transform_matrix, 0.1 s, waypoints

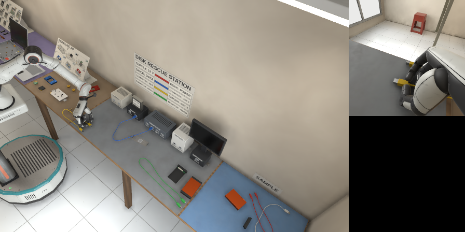R 477 -411 -2, 11 -46 -88, -98 -22 -1, 0, tips 24 52 154, 26 82 157, 9 61 92, -14 59 82, -31 58 74. Base. Camera -49 -1676 1550, 53 43 -73, 71 -69 11
matrix: 0.189 -0.976 0.110 0.477 -0.860 -0.219 -0.462 -0.411 0.475 -0.007 -0.880 -0.002; gripper: 0.000; thumb: 0.024 0.052 0.154; index: 0.026 0.082 0.157; middle: 0.009 0.061 0.092; ring: -0.014 0.059 0.082; little: -0.031 0.058 0.074
base: 0.000 0.000 0.000

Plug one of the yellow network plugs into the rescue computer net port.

matrix: 0.194 -0.976 0.104 0.477 -0.858 -0.220 -0.464 -0.411 0.476 0.001 -0.880 -0.003; thumb: 0.029 0.079 0.139; index: 0.031 0.056 0.139; middle: 0.009 0.063 0.090; ring: -0.014 0.059 0.080; little: -0.031 0.059 0.072
base: 0.000 0.001 0.000
